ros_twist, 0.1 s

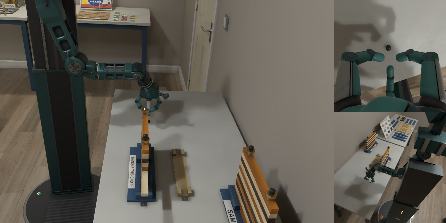R 94 424 62, -1 -2 -100, 38 -93 1, 29, tips 0 -23 136, 20 11 136, -19 11 137. Base. Camera 1448 204 864, -84 20 -50, 19 98 6

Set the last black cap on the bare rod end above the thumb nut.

twist: {linear: {x: -0.019, y: 0.003, z: -0.079}, angular: {x: 0.00, y: 0.00, z: 0.00}}
gripper: {position: 0.029}
thumb: {thumb_x: 0.000, thumb_y: 0.000, thumb_z: 0.000}
index: {index_x: 0.000, index_y: 0.000, index_z: 0.000}
middle: {middle_x: 0.000, middle_y: 0.000, middle_z: 0.000}
cmd_vel: {linear: {x: 0.000, y: 0.000}, angular: {z: 0.00}}
